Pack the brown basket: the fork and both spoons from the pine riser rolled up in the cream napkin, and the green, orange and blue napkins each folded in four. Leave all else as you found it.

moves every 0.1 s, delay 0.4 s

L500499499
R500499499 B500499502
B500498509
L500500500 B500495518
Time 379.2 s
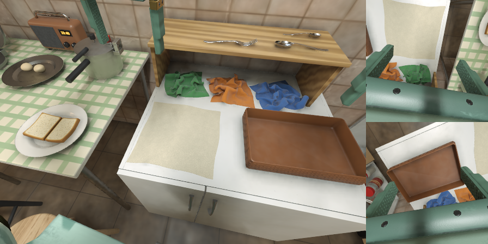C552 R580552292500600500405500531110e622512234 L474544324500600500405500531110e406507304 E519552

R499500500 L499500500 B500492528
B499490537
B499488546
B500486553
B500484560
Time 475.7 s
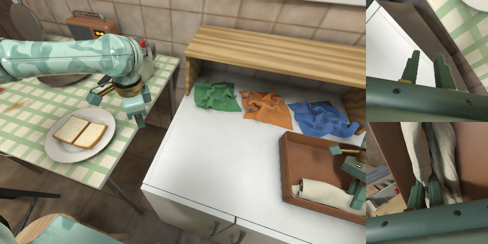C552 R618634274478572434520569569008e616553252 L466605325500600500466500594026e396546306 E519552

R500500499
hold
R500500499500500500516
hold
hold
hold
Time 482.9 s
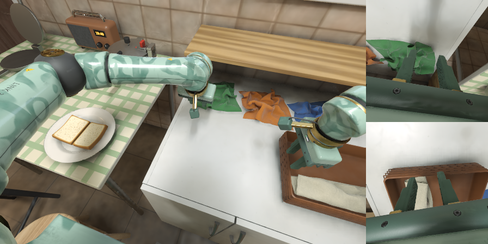C552 R577615300502600505511495599036e623543244 L513615355513591540405500531036e435556318 E519552

Re504507501 Le498505506
Re505508502 L500498500e498507507
Re505510502 Le498509509
Re506511503 Le498510509
Re505511503 Le498509509
Re505511503 Le499509509
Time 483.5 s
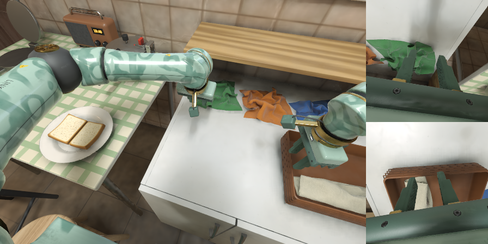C552 R576610298501600505511495599036e623541242 L513610353513591540405500532036e434553318 E519552

Re505511504 Le499509509
Re504511504 Le499509509
R499500500e504510504 L500500500e500507508
Re503509503 Le500506506
R500500499e502507502 L500500499e500505504
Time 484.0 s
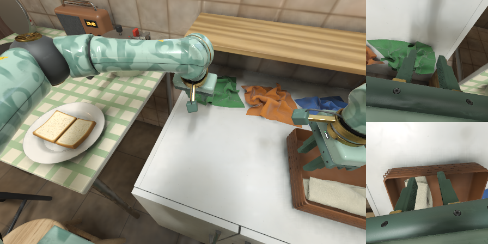C552 R574599293502600505511495599036e624535238 L511599348513591540405500532036e431547317 E519552

Re501504502 Le500503502
hold
hold
R499501500500499499500 L500500500
R497501505500496498500 L500502501
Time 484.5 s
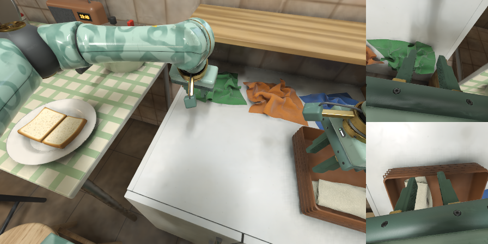C552 R573591288502600505511495599036e625532235 L509591343513591540405500532036e429543317 E519552

R495500511500492496500 L499504503499501500500
R492500516500488494500 L498505505499503500500
R490500520500485493500 L498506506499503500500
R489501522500484493500 L498506506499503500500
R490501522501484494500 L499506506499503500500
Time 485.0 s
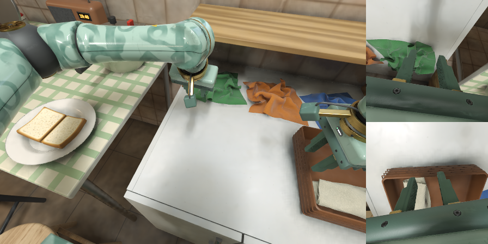C552 R572591289503600505508495600036e624532237 L509591344513591540405500532036e429543317 E519552

R490501523501483494500 L499507506499504501500
R490501523500483494500 L499507505499503501500
R490501524500483495500 L500507505499503500500
R491501524501483495500 L500507506499503500500
R492502523501483495500 L500507505499503500500
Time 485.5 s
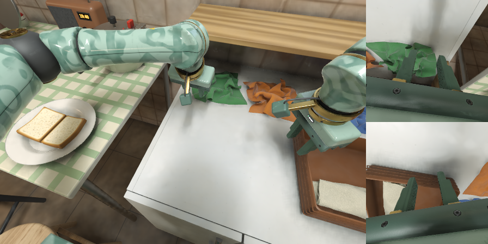C552 R567592299513599507482495598036e616529249 L509595347515591538407500537036e428546316 E519552

R492502524501483496500 L500507505499502500500
R492502525501483496500 L501507505499502500500
R492503524501483496500 L502507505500502500500
R492504524501483496500 L502508504500502501500
R493505525502482497500 L501508504499502501500
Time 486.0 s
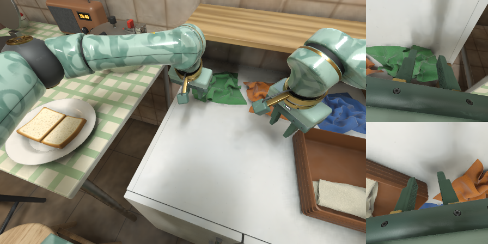C552 R562593313520597513449499586036e606526259 L509599350516593534409500542036e428549316 E519552

R494507524502483498500 L502507504499502500500
R494508524503483498500 L502507504500502500500
R494509524504483498500 L502508504500502500500
R494509524504482498500 L502508504
R495510524504482499500 L502507504499501500500
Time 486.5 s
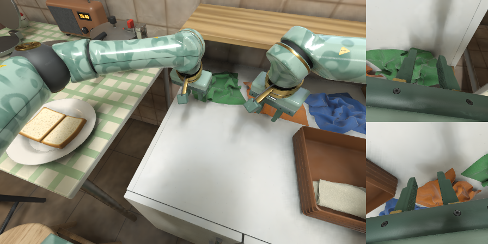C552 R558595327521596521424502566036e598526265 L509603353517593532411500546036e429552316 E519552

R495510523505483499500 L502507503
R496511522505483499500 L502507503500501501500
R496511522506483499500 L503507503500501501500
R496512522506483500500 L503507503500501500500
R497512521506484500500 L503507502500501500500
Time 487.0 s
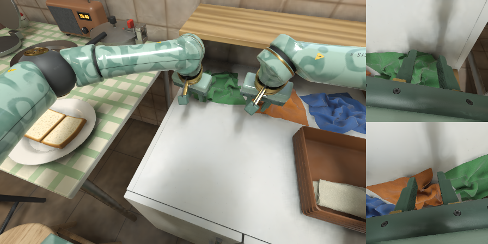C552 R554601340515593532408502538036e594531269 L511608355517594531412501548036e431554316 E519552

R498509516505488500500 L502505501
R498506511504491500500 L502503501
R499502506503495500500 L501501500
hold
hold
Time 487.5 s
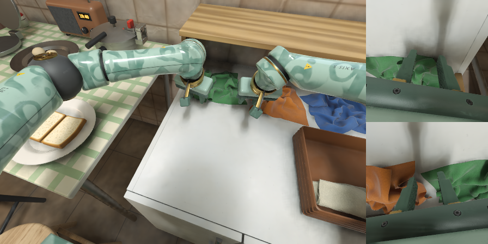C552 R553607351506590543401501512036e592538270 L512612357517594530413500549036e434557315 E519552

hold
R499501502500499500500 L501501501499500500495
R498503505 L503501503
R498505506500498500500 L504501504500499500500
R499505506 L504501504
R499504506 L505501504
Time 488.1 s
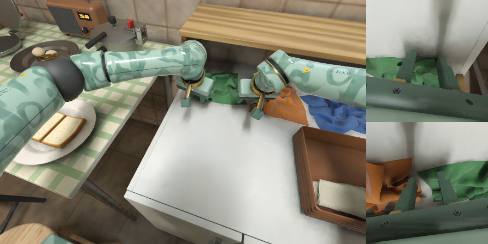C552 R552609354502588547400500503036e592541270 L513613357517594530413500550036e435557315 E519552

R499504506500499500500 L504501506
R500503505 L504500506
R500502504 L504499505
R499502503 L503499504
R500502503 L502499505
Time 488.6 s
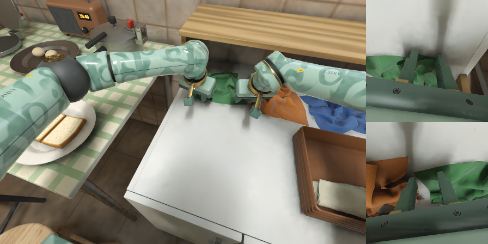C552 R552611357501588547400500501036e589543272 L515614359517594530413500549031e438558315 E519552

R500503502 L502500504
R500504501 L502501502
R500504500 L501503501
R500503499 L500503501
R500502499
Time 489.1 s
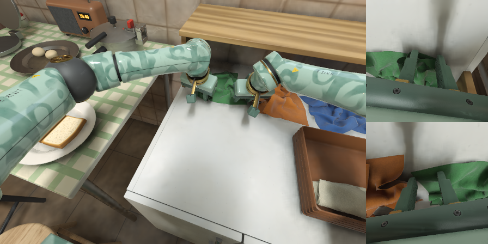C552 R551613359500588547400500500036e587545273 L517614362517594530413500549031e441558315 E519552

hold
R500502499500500500500
hold
hold
hold
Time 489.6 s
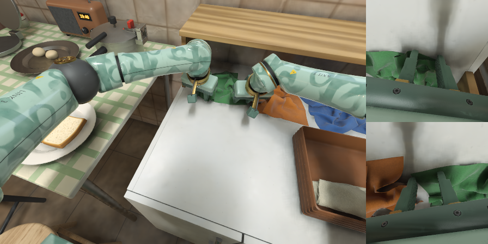C552 R552614360500588547400500500036e586546273 L517615364517594530413500549031e442559315 E519552

R499502499500500500495
R498501499
R498501499499500500495
R498501500
R498501500500500500495
R497501499
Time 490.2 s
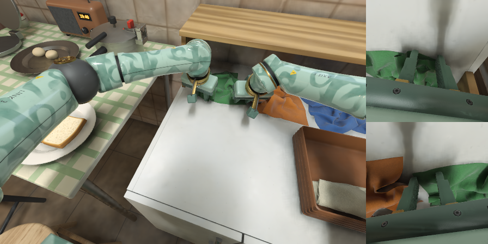C552 R551614360500588548400500500031e587546273 L517615364517594530413500549031e442559315 E519552

R497501499500500500495
R497501499
R498501499499500500495
R497501499
R498501499500500500497
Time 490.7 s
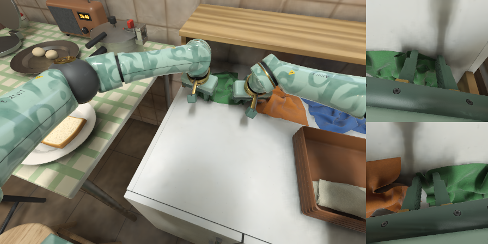C552 R550614360500588548400500500016e586546273 L517615363517594530413500549031e442558315 E519552

hold
R500501500500500500497
hold
hold
hold
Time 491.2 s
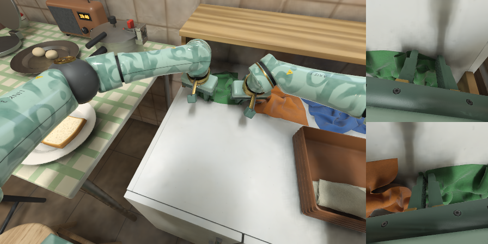C552 R549614360500588547400500500006e585546274 L517615363517594530413500549031e442558315 E519552

R500497497 L499497498
R500492495 L498493497
R500488494 L498489496
R500487493 L497488495
R501489492 L496489494
R501491489 L495489494
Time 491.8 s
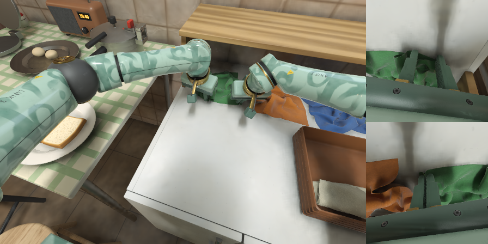C552 R549613359500588547400500500002e586546273 L517614363517594530413500549031e442558315 E519552

R501493483499500500500 L493488493
R502494479498500500500 L491487492499500501500
R502495475497500500500 L489488492498501501500
R502496473496500500500 L488489492498502501500
R502496473496500500500 L487491493498502501500
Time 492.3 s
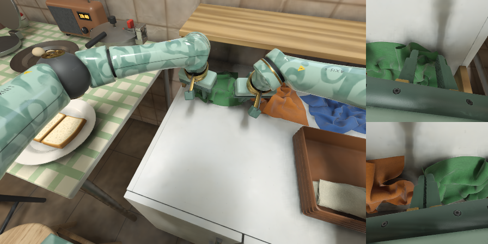C552 R550608355500588547400500500002e590541271 L515609360517594530413500549031e438556316 E519552

R502498473496500500500 L488492493497502501500
R502498473496500501500 L488493493497502502500
R502498472495500501500 L488493493498502502500
R502498472495500500500e512498491 L489493494498502501500
R502499473495500500500 L490493494498502501500
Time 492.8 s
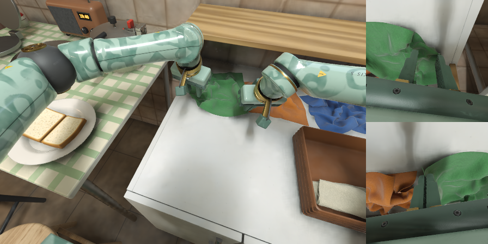C552 R551606342501590543400501500002e598537267 L509603357516595527414500551031e432552316 E519552

R501500473495500500500 L491493494498502502500
R501499473496500500500 L492493494498502501500
R501499473496500500500 L491493494498502501500
R501500473496499500500 L492494494498502501500
R501500473496499500500 L493494494498502501500
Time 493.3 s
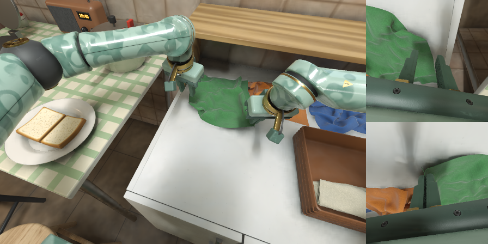C552 R552605328500593536400500500002e605534261 L503600354515596523416500554031e426550316 E519552

R501500473496499500500 L492494494498502502500
R501501473495499500500 L492494495
R501501472495500500500 L493495495498502501500
R501501473496500500500 L494495494498502501500
R500501473496499500500 L494495495499502501500
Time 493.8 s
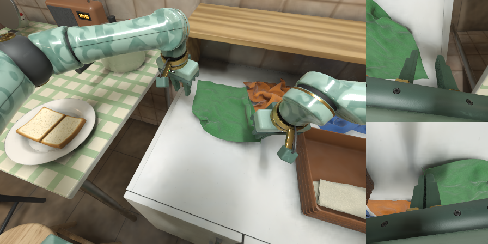C552 R553605313500596529400500499002e610532257 L499596350513597519418500557031e423548315 E519552

R500501473496499500500 L495496495499502501500
R500502474496499500500 L495497495498502501500
R500502480497499500500 L496497496
R500501485497499500500 L498498497499501501500
R500500492
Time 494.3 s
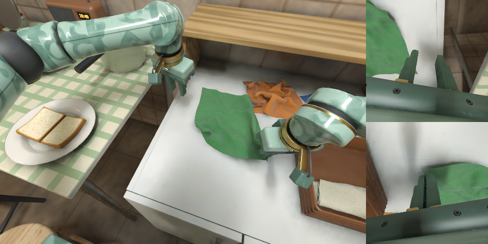C552 R554606300500597523400500498002e614531252 L495594348512598516420500560031e420546315 E519552

hold
L499499500
hold
hold
hold
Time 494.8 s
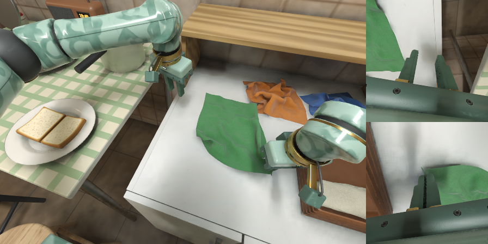C552 R554607291499598517400500497002e616531249 L494593347511599513421500562031e419545315 E519552

R497500495499501500500 L505499497500497500505
R493501490498501500500 L510498495501493500500
R490502487498501500500 L514497494501491500500
R488503485497502500500 L516497494501490500500
R487503484497502500500 L517497493501489500500
R488503483497502500500 L517497493501488499500
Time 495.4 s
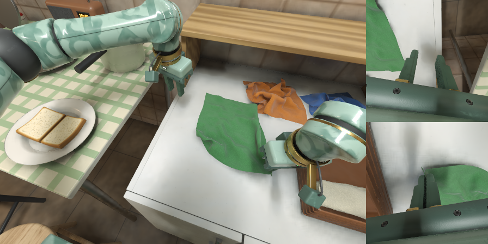C552 R554607290500599517400500497002e616531249 L494593346511599513420500561033e420545315 E519552

R488503483497502500500 L517496493501488499500
R487503484496503500500 L517497492501489499500
R487503484496503500500 L517496493501489499500
R488503484497502501500 L516497493501489499500
R490503486498501500500 L514497494501491500500
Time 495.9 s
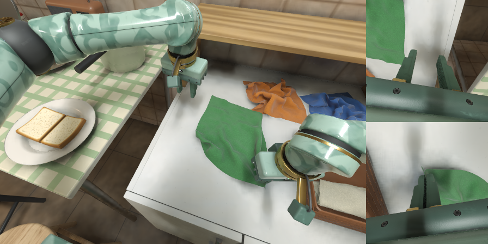C552 R548609283500599512400500500002e613532253 L503592343508598517410500544036e427542316 E519552

R493502489498501500500 L511497495501494500500
R496501494 L505499497500497499500
hold
L500499499500499500500
R500499500
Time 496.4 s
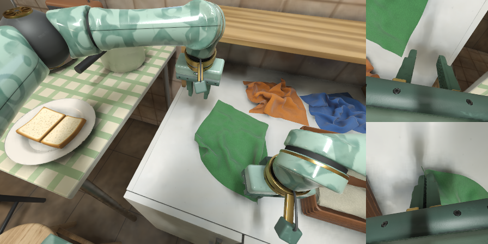C552 R542611275500600507400500505002e610534257 L511591340505598520403500526036e436538317 E519552

hold
hold
hold
L505500499500501500500
L512500497500502500500
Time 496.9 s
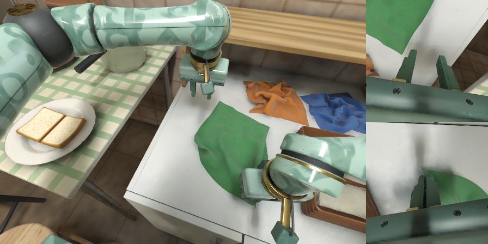C552 R541611273500600505400500505002e609534257 L513590339505598520402500522036e438537317 E519552

L520501495501502500500
L526502493501503500500
L529504492501504499500
L530505492501504499500
L530507492501504500500
L531508492500505500500
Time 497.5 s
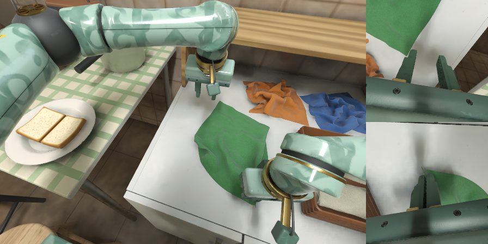C552 R541611273500600505400500505002e609534257 L518591338505598520403500524036e442538317 E519552

L530510493500505499500
L528511493501505499500
L528512492501505499500
L528513492501505500500
L526516494501505500500
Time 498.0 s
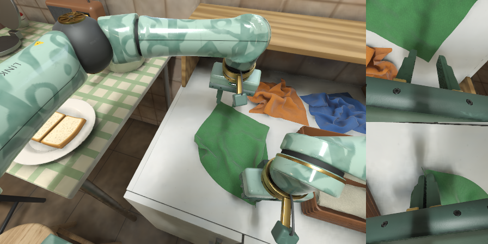C552 R541611273500600505400500505002e609534257 L532594335506598521405500530036e457540315 E519552

L524518494500505500500
L521520494500505499500
L518519495500505499500
L513515497501504500500
L508511498501503500500
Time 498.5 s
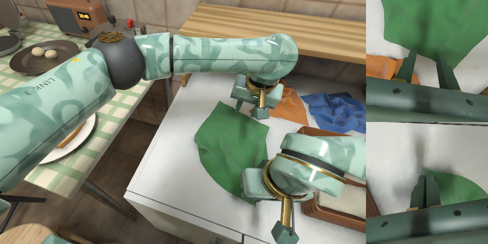C552 R541611273500600505400500505002e609534257 L548602331509597521408500540036e471546310 E519552

L504505499
hold
hold
hold
L495500502
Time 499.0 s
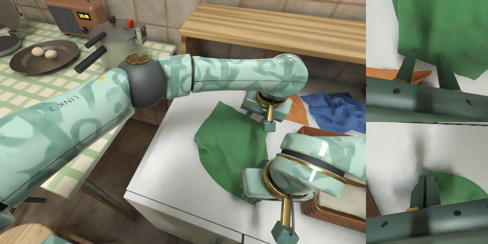C552 R541611273500600505400500505002e609534257 L557611329510597520412500547036e480552305 E519552

L491500505
L489500506
L489501506
L491503506
L493504505
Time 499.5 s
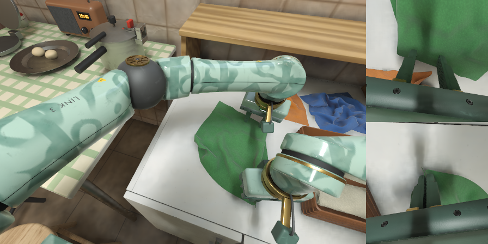C552 R541611273500600505400500505002e609534257 L556611330510597520412500547036e479552306 E519552

L496504503
L497505501
L498505501
L498505502
L495503503
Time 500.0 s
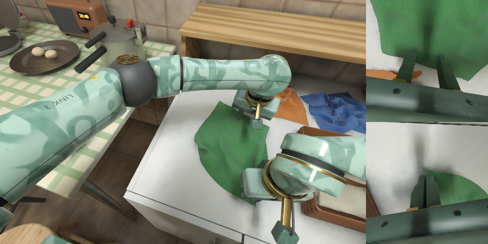C552 R541611273500600505400500505002e609534257 L552612333511597520412500547036e474553308 E519552

L490502505
L488501507
L487501507
L487501507
L487501507
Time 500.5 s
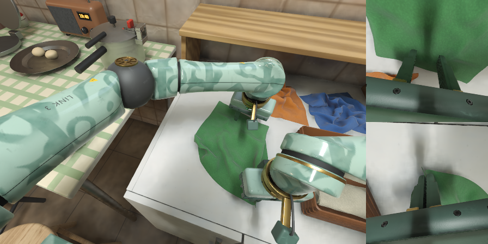C552 R541611274500600505400500505002e609534258 L550615334511597520412500547036e473554308 E519552

L487501507
L487502506
L487502506
L487501507
L487501507
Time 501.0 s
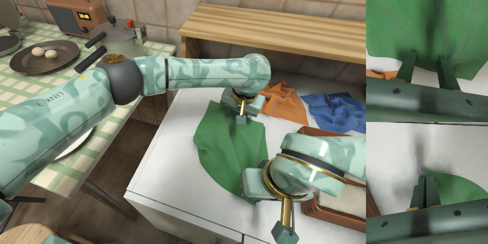C552 R541611273500600505400500505002e609534257 L544615337511597520412500547036e467555311 E519552

L488501506
L490498505
L494493503
L497488501
L500486498
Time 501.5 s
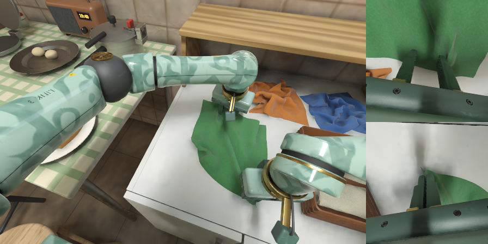C552 R541611273500600505400500505002e609534257 L538615341511597520412500547036e461555313 E519552

L501487498
L501489498
L500493498
hold
hold
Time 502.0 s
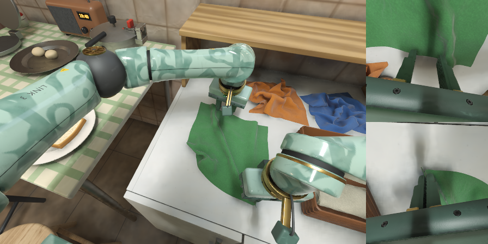C552 R541611273500600505400500505002e609534257 L536610342511597520412500547036e459553314 E519552

hold
L506498498500499500495
L512497495500498500500
L518496492500497500494e518493495
L521496490500496500500
L523496489500495500500
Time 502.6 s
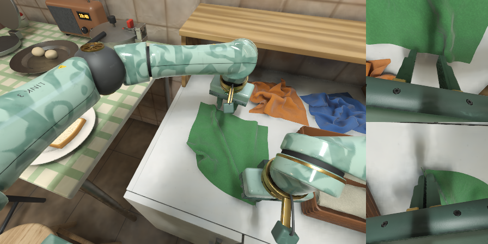C552 R541611273500600505400500505002e609534257 L536608341511597520412500547036e459551314 E519552

L523497488500495500500
L523497488500496499500
L523498488500496499500
L524499487500496500500
L523500487500496500500
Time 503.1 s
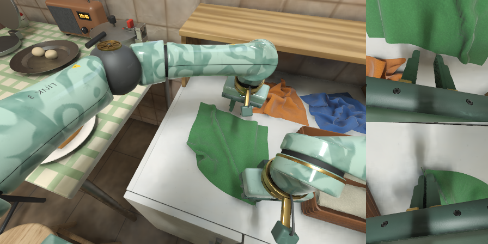C552 R541611273500600505400500505002e609534257 L545607338509597520409500541025e469549311 E519552

L521504487500497500500
L519509489501497500500
L515510491
L510508493500499499500
L504504496
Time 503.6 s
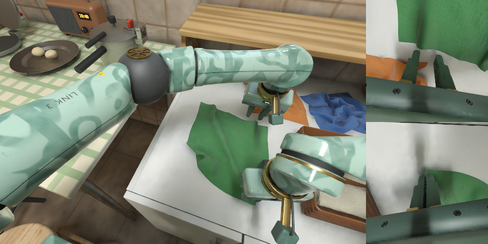C552 R541611273500600505400500505002e609534257 L557606331507598520406500534025e482548304 E519552

hold
hold
L501503499
L503507499501500500500
L503509499
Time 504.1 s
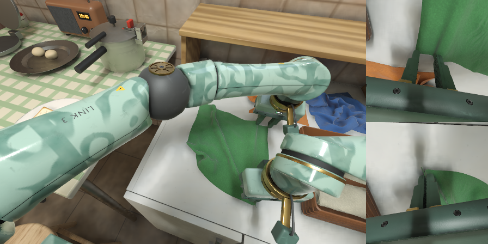C552 R541611273500600505400500505002e609534257 L564610327507598521405500531025e490551298 E519552

L501508499
L500506499
L500505500
hold
hold
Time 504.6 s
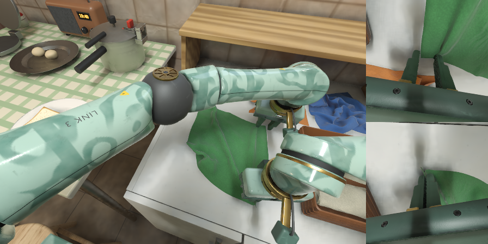C552 R541611273500600505400500505002e609534257 L565613327507597522405500531025e491552297 E519552

hold
L499503500500500500495
hold
L498503500499499500495
hold
L498503501500500499495
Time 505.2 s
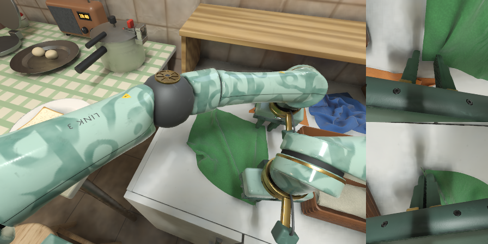C552 R541611274500600505400500505002e609535258 L565615327507597522405500531025e492553296 E519552

L497503501
L497503501500500500497
L497503501
L498503501500500500497
L497503501
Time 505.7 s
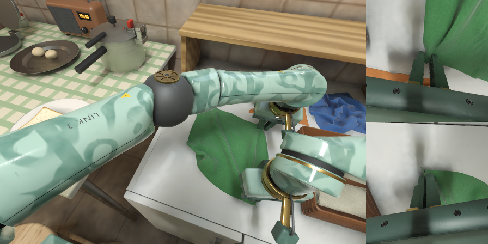C552 R541611274500600505400500505002e609535258 L565615327507597522405500531010e491553297 E519552

hold
hold
hold
R499497500 L498497501500501500504
R499494501 L497491502500502500500
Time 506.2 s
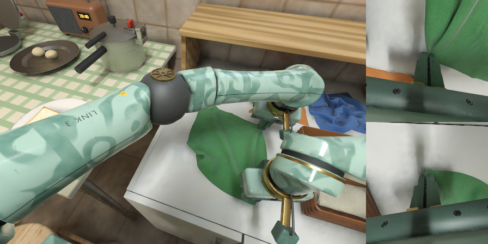C552 R541611274500600505400500505002e609535258 L564615327507597522405500531002e490553298 E519552

R499492501 L497485503500503500500
R499491501 L497482503500503500500
R499490501 L496482503499502500500
R499489502 L495482504
R499485502 L493479505500500500500
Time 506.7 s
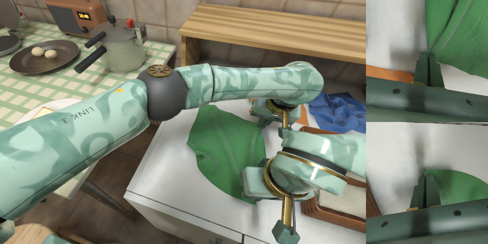C552 R541609274500600505400500505002e609534257 L563612328508597522406500533002e488552299 E519552

R498481503 L490475507501498500500e490483509
R496477504500499500500 L485473509501496500500
R495476505500498500500 L482474510500495500500
R496475506500498500500 L481474511500493500500
R496474506500497500500 L481474511500492500500
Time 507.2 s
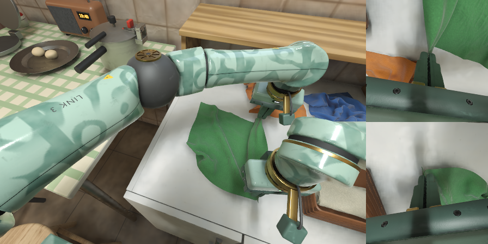C552 R540604275500600505400500505002e609530257 L561604330508597521406500535002e485548302 E519552

R496473506500497500500 L481475510501492500500
R496472506500497500500 L481475510501492500500
R497470506500497500500 L483473509501491500500
R498469506500497500500 L485471508501491500500
R500469506500497500500 L488470507502492500500
